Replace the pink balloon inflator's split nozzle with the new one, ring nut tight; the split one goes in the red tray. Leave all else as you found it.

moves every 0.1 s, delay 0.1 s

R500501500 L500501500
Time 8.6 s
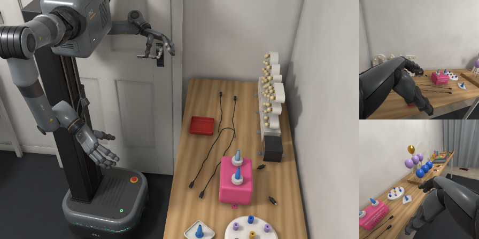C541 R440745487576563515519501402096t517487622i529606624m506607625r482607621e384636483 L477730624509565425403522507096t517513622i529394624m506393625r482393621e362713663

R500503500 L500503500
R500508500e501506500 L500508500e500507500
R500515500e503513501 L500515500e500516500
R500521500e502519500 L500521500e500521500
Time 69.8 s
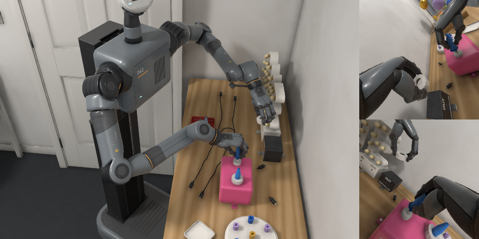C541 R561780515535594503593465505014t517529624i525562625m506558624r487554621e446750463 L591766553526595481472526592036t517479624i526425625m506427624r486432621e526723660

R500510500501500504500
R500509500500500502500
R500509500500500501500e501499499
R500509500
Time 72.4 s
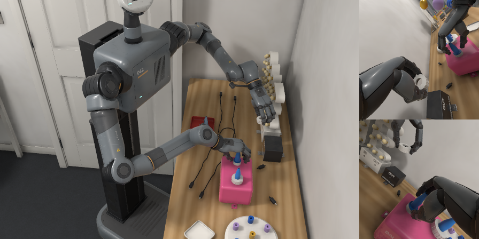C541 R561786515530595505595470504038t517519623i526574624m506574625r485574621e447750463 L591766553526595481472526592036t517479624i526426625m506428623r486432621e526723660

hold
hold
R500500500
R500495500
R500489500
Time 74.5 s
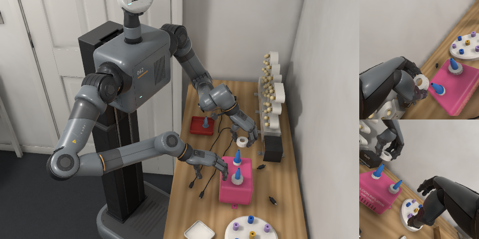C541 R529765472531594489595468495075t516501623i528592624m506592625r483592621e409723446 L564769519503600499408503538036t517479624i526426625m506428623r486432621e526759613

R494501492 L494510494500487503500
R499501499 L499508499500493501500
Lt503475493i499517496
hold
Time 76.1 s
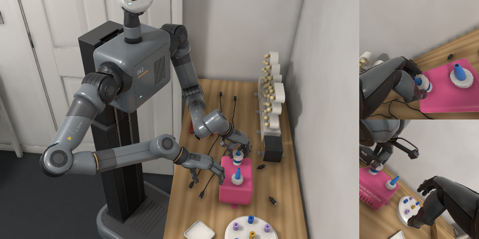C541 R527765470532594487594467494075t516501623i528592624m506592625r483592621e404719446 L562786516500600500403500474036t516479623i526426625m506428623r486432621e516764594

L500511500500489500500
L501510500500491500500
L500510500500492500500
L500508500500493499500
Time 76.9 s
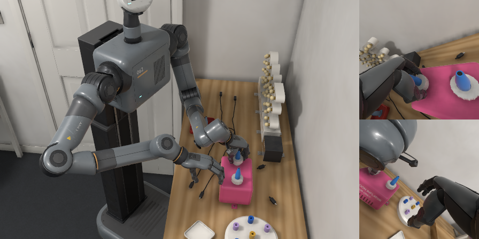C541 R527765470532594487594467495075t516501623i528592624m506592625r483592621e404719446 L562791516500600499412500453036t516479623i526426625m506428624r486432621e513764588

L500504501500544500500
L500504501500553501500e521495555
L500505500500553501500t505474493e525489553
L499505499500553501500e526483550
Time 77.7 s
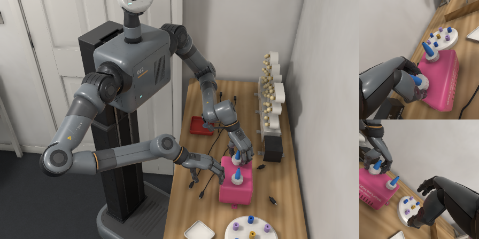C541 R527765470532594487594467495075t516501623i528592624m506592625r483592621e404719446 L563791516501600501439500579036t517479623i526425625m506428623r486432621e531754622

L496505499499553502500
L496505499500553502500
L496505499500553501500e535465485
L497505500500553501500e526478475
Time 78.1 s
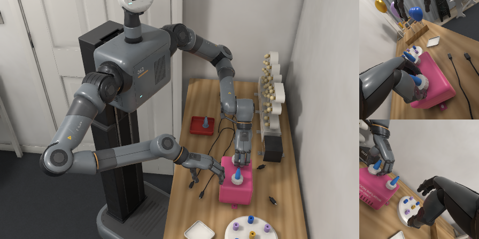C541 R527765470532594487594467495075t516501623i528592624m506592625r483592621e404719446 L563791515501600500513499599036t517479623i526426624m506428623r486432621e549736627

L496504500500553502500
L496504500500553502500
R501501500 L497504500500554502500
L497504500500554501500
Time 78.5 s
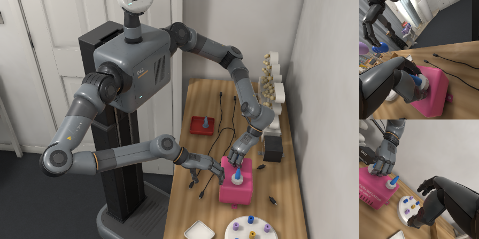C541 R527765469532594487594467494075t516501623i528592624m506592625r483592621e404719446 L563791515501600500579499561036t517479623i526426624m506428623r486432621e558729613

L497503500500554501500
L497503501500553501500
L498503501500549501500
L498503501500531501500
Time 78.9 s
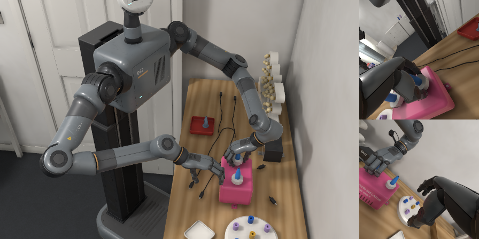C541 R527765469532594487594467494075t516501623i528592624m506592625r483592621e404719446 L563791514500600499599499487036t518479623i526426624m506428623r486432621e560727592

L499503502501512500500
L499503502
hold
Lt502480495i499513497m500505499
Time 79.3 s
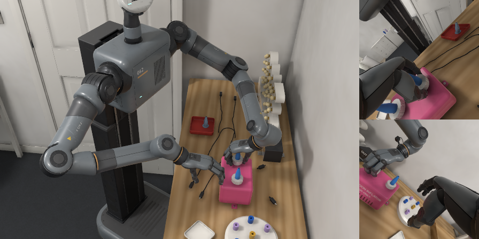C541 R527765469532594487594467494075t516501623i528592624m506592625r483592621e404719446 L562791514501600500595499469036t518479623i526426625m506428623r486432621e560726585

L499502502500501501500t501493499i500504500m500502500
L499502502500502501500t500501500i500499500m500499500r500499500
Lt500501500m500499500r500498500
L500502502t501501500i500498500m500498500r500497500
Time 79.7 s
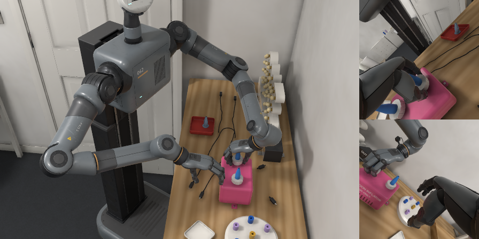C541 R527765469532594487594467494075t516501623i528592624m506592625r483592621e404719446 L562791515500600500595500468039t517481624i526425625m506427624r486432621e560726585

L500501501500495500500t501501500i500497500m500497500r500497500
L500501501500486500500t501506500i501494500m500494500r499493500
L499501501500470500500t500507500i500495500m500493500r499489500e503502526
L499500501500456500500i500498500m500496501
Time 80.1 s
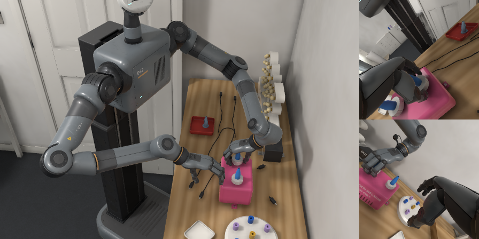C541 R527765469532594487594467494075t516501623i528592624m506592625r483592621e404719446 L562791515500600500599500483047t518485624i527420625m506423624r485427621e560726587

L500500501500449500500t499501500m500498501
L500501501500447500500
L499501501499447499500
L499501501500447499500
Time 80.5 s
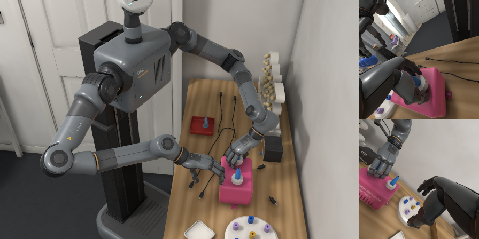C541 R527765470532594487594467495075t516501623i528592624m506592625r483592621e404719446 L563791515500600501583499556052t517488624i527419625m506419625r484419621e559729606

L499502501500448500500
R499501500 L499501499499449500500
L498501499499450499500
R500501500 L498501500499450499500
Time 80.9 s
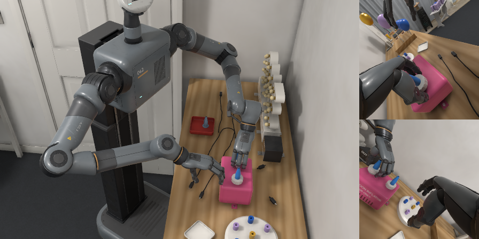C541 R527765470532594487594467495075t516501623i528592624m506592625r483592621e404719446 L563791516500600501519499598051t517487624i527420625m506419625r484419621e554731624

L498500499499449499500
L499500499500448499500
L500501499500447499500
L501501499501446498500
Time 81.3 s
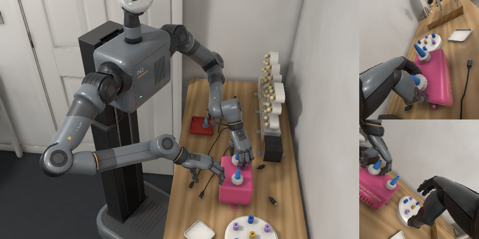C541 R527765470532594487594467494075t516501623i528592624m506592625r483592621e404719446 L562791516499600500446499584051t517487624i527420625m506419625r484419621e540745627

L500501500501446499500
L499500500501447499500
L500500500501447499500
L500500499501448499500t500497500i500502500m500502500r500502500
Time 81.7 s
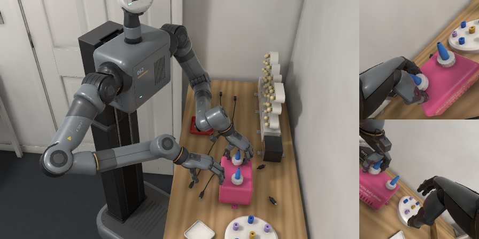C541 R527765470532594487594467494075t516501623i528592624m506592625r483592621e404719446 L562791516499600499402499519051t517487624i527420625m506419625r484419621e525760612

L499500499502454499500t500492500i499507500m500507500r501507500e482506450
L499500499502461499500t500496500i500505500m500505500
L501500499501465499500t499500500i500501500m500501500r500503500e477500458
L500501500500476500500t500501500i500501500m500504500r500503500e473501466
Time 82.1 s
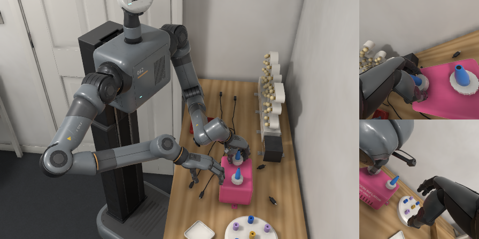C541 R527765469532594487594467494075t516501623i528592624m506592625r483592621e404719446 L562791516500600500411500454042t517483624i526424625m506425625r485425621e516764592

L499501500501490500500m500505500r500505500
Li500501500
L500501500500501500500t501492499i500505499m500502499r500504500
L500501500500517500500t502478496i499512498m500505498
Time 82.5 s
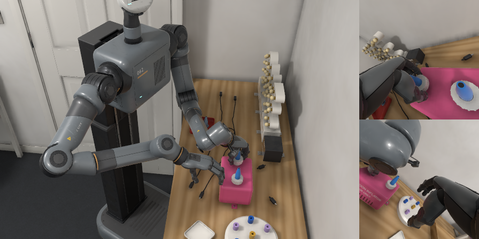C541 R527765469532594487594467494075t516501623i528592624m506592625r483592621e404719446 L562791516500600500419500441041t517484624i526424625m506427625r485429621e509764583

L499502500499539500500t503469491i499517496m500507497
L499502500499551500500t502475494i499514497
L499501501500554500500t502475493i499515496m500508497e520496555
L500501501500554501500t503472492i499518496m500510497
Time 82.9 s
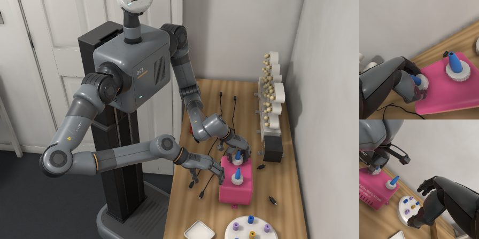C541 R527765470532594487594467495075t516501623i528592624m506592625r483592621e404719446 L562791516500600500400500495036t517479623i526425624m506427624r485430621e513765597

L500502500499554501500t503471491i498519496e526484551
L499502500499554501500t503472492
L499502500499554501500t503473492i499517496
L499502500499554501500t504475493
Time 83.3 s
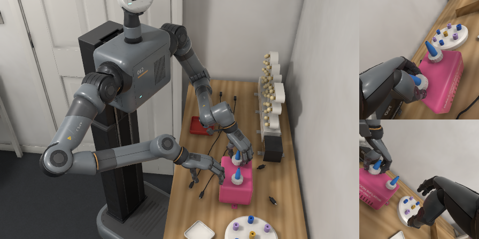C541 R527765470532594487594467495075t516501623i528592624m506592625r483592621e404719446 L562791516501600501428500570036t516478623i526425625m506426624r485430621e524759618

L498502500499554501500
L498502499500553501500t505477494i499516497m500510498
L498502499500554502500i499515497
L498502500500554502500t505478494
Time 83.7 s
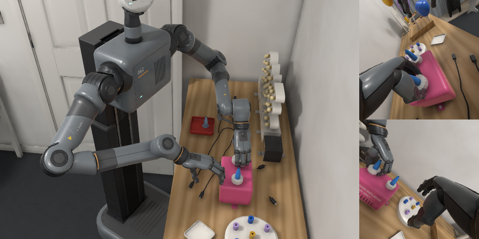C541 R527765470532594487594467495075t516501623i528592624m506592625r483592621e404719446 L563791516501600500502500600036t515479623i526426624m506426624r485430621e542743627

L498502500500553501500i499514497m500509497
L498501500500554501500t505478495e520490461
L498501500500554502500
L498501500500555501500i499513497m500507498
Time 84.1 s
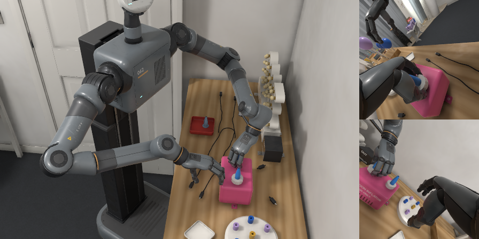C541 R527765469532594487594467494075t516501623i528592624m506592625r483592621e404719446 L563791515501600500574499568036t516479623i526426624m506427624r485430621e555732616

L498500500500555501500
L498500500500554501500
L499500500500553500500t504476494i499513497m500507498
L499500500501538500500
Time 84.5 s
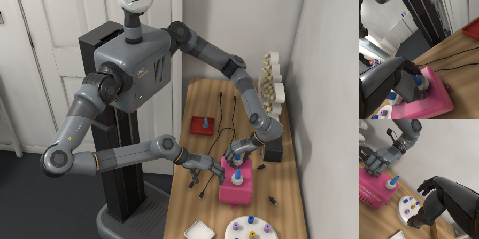C541 R527765469532594487594467494075t516501623i528592624m506592625r483592621e404719446 L563791515500600499600500493036t517480623i526427624m506428624r485430621e559729594

L499500501501516500500t503475493i499514497
hold
hold
L499500501500501500500t503477494i499513497
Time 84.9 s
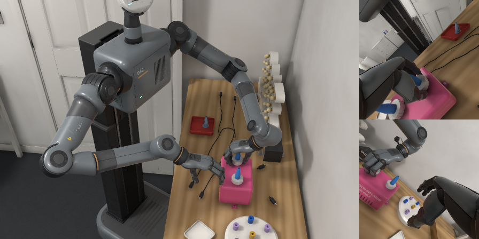C541 R527765469532594487594467494075t516501623i528592624m506592625r483592621e404719446 L562791515500600499595500469036t517480623i526426624m506428624r485430621e559727586

L499500501501502500500t502489498i499506499m500503499
Lt501500500i500499500m500500499
L499500501500499499500t500501500m500499500r500499500
L500500501500494499500t500501500i500498500m500498500r500498500
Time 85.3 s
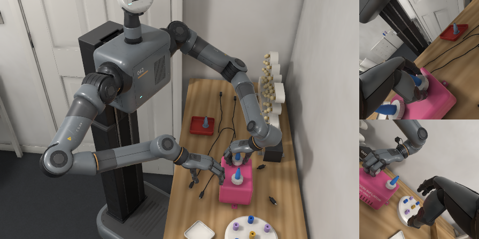C541 R527765469532594487594467494075t516501623i528592624m506592625r483592621e404719446 L562791515500600500594500467039t517482623i526426625m506427624r485430621e559727585

L500501501500486500500t500501500i500498500m500497500r500497500
L500502500500470500500t501503500i500496500m500496500r500495500e502503524
L500502500501455500500t501506500i500495500m500494500r499490500
L500501501500448500500
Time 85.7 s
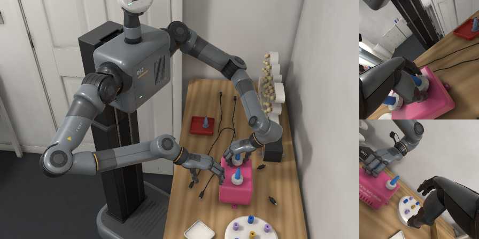C541 R527765469532594487594467494075t516501623i528592624m506592625r483592621e404719446 L562791515500600500600500499045t517484623i526423625m506423624r485426621e559728591

L500501501500447499500t500503500i500498500
L499501501500447500500t499500500
L499501500500446500500t500499500
L500501500500446499500t500499500
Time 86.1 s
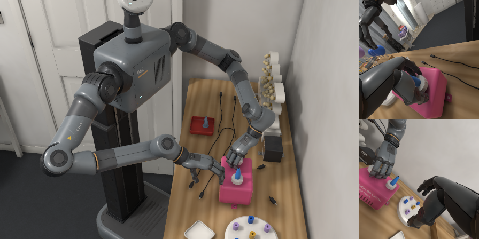C541 R527765470532594487594467495075t516501623i528592624m506592625r483592621e404719446 L562792515500600501570499571052t517488623i527420625m506420624r484419621e557732611

L499501500500447499500
L498501500499448499500
L498500500499447499500e464533516
L499500499499447499500
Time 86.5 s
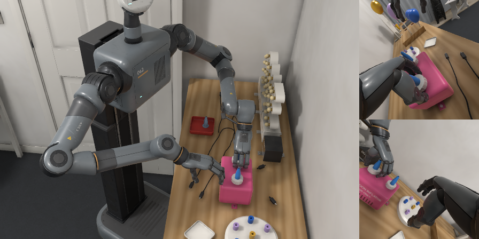C541 R527765470532594487594467495075t516501623i528592624m506592625r483592621e404719446 L562792516500600501498499600051t517487623i527420625m506420624r484419621e548737626

L500500499500447499500
L500500499500446499500
L501500499500446498500
L501500500501447498500
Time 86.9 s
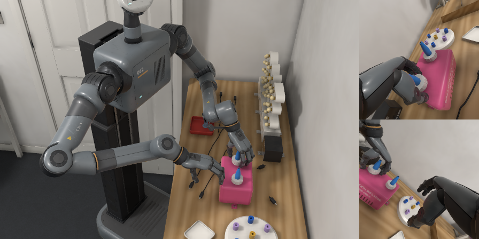C541 R527765470532594487594467494075t516501623i528592624m506592625r483592621e404719446 L562792516499600500427499569051t517487623i527420625m506420624r484419621e530754623

L501500500501446499500
L500501500501446499500e477515449
L500500499501446499500t500497500i500503500m500502500r500503500
L500500499501447499500t500491500i499508500m500508500r501509500
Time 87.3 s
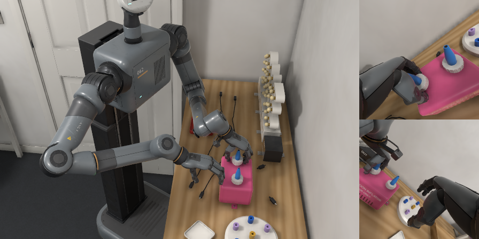C541 R527765470532594487594467494075t516501623i528592624m506592625r483592621e404719446 L562792516499600500400499495051t517487623i527420625m506420624r484419621e517764604

L500499499501450499500t500497500i500501500m500501500r501506500
L500499500501469499500t501486498i499507499m500503499r500505500
L500500500501489499500t500501500i500500501m500503500r500503500
Li500499500r500504500
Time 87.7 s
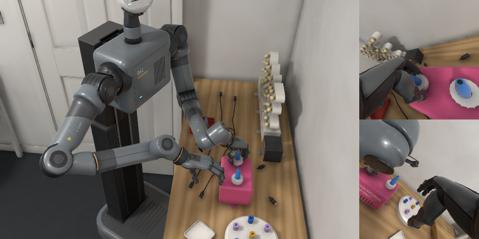C541 R527765469532594487594467494075t516501623i528592624m506592625r483592621e404719446 L562792516500600500418499442040t517480623i526424624m506423624r485426621e510764584

L500501501500503500500i500499500m500504501
L500502501500523500500t501487498i499507499m500501500
L500502500500543500500t502474494i499515497m500504498
L499501500500552500500t503464489i498520495m500508497
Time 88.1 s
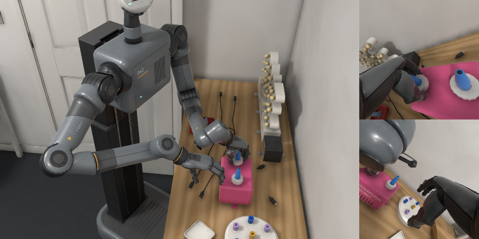C541 R527765469532594487594467494075t516501623i528592624m506592625r483592621e404719446 L562792516500600500407500462038t517481623i526426625m506426625r485429621e511765588

L499501501499554500500e522493556
L500501501499554501500t504467489i498521494m500511497r500502500
L500501500500554501500i498522494
L500501500499554501500t505469490e532476543
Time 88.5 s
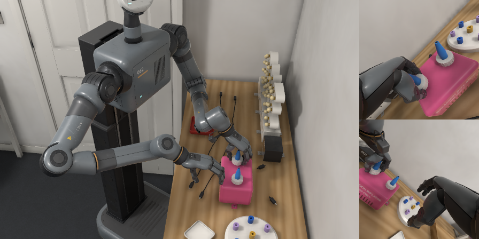C541 R527765470532594487594467495075t516501623i528592624m506592625r483592621e404719446 L562792516500600501409500541036t516478623i526425625m506426624r485430621e520762611

L499502500499555501500t505470491i498521495m500510497
L499502499499555501500t505472491i498519495
L498502499499554501500t505473493i498519496
L498502499499554501500t505475493i499518496m500509498
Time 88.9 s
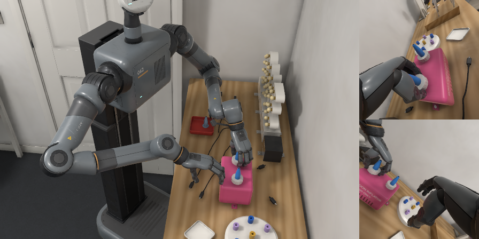C541 R527765470532594487594467495075t516501623i528592624m506592625r483592621e404719446 L563792516501600501468500595036t515478623i526426625m506426624r485431621e535750626

R499501499 L498502499500554501500i499517496
L499502499500554502500t506476493m500508498e533471476
L498502499500554502500t505476494i499516497
L498501499500554502500
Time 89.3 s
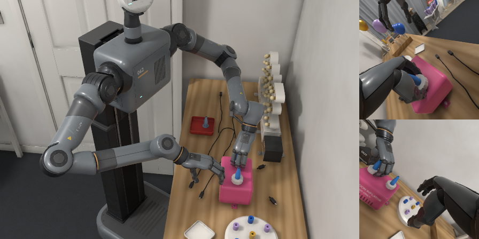C541 R527765470532594487594467494075t516501623i528592624m506592625r483592621e404719446 L563792515501600500547499589036t516479623i526426625m506426624r485431621e553733622

L498501500500554501500t504474493
L498501500499554501500
L498501500500554501500
L498501500500555501500t504475493
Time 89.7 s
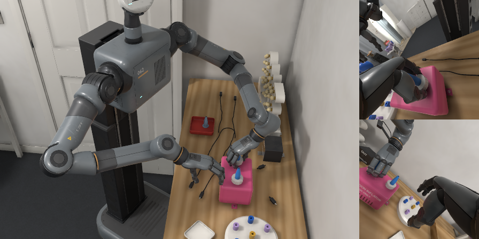C541 R527765469532594487594467494075t516501623i528592624m506592625r483592621e404719446 L563792515500600499596500527036t516479623i526426625m506427624r485431621e559730603

L499501500500551500500
L499500500501531500500t504476494m500507498
L499500501501511500500
hold
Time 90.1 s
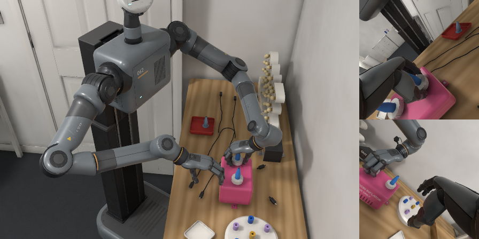C541 R527765469532594487594467494075t516501623i528592624m506592625r483592621e404719446 L563792515500600500595500469036t517479623i526426625m506427624r485431621e559727586

Li499515496
Lt503482496i499512498m500505499
L499501501500501500500t501494499i500504499m500502499
L499501501500502500500t500501500i500499500m500499500r500499500
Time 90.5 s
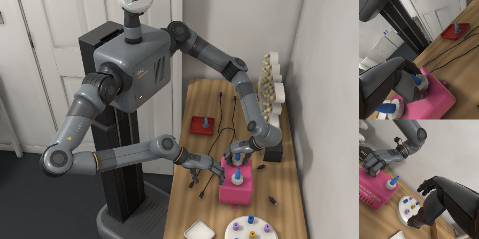C541 R527765469532594487594467494075t516501623i528592624m506592625r483592621e404719446 L563792515500600500595500469037t517479623i526426625m506427624r485431621e559727585

Lt500501500i500499500r500498500
L499501501501499500500t500501500i500498500m500498500r500497500
L500501500501494500500t500501500i500497500m500497500r500497500
L500501500500486500500t501505500i501494500m500494500r499493500
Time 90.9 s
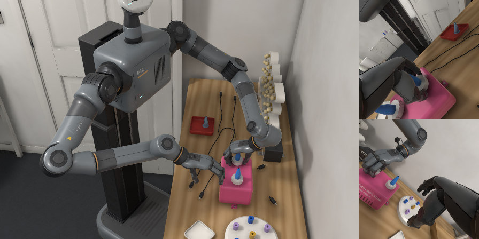C541 R527765469532594487594467495075t516501623i528592624m506592625r483592621e404719446 L562792515500600500595500469041t516483623i526424625m506425624r485429621e559727585

L499501500500470499500t501507500i500496500r499490500e502503526
L499501501500455499500t501506500
L500502501500449500500t500502500
L500502501500447500500t500499500
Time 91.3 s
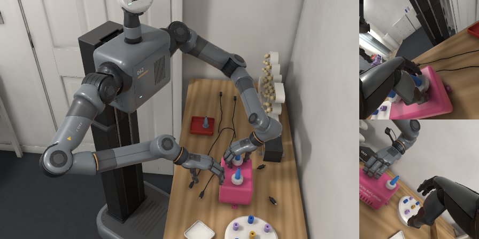C541 R527765469532594487594467495075t516501623i528592624m506592625r483592621e404719446 L562792515500600500598499519052t517489623i527420625m506420624r484420621e560729595

L500501501500446500500
L499501501500447499500
L499501501500447499500
L499501500499447499500
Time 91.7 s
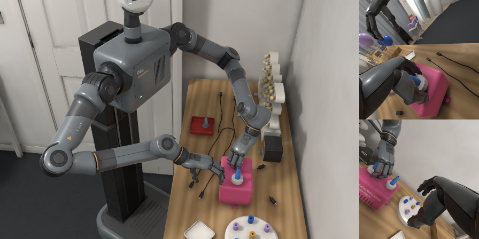C541 R527765470532594487594467495075t516501623i528592624m506592625r483592621e404719446 L562792515500600502554498584051t517487623i527420625m506419624r484419621e555732616

L499501500499447499500
L499501500499447499500
L499501499500447499500
L500500499500447499500
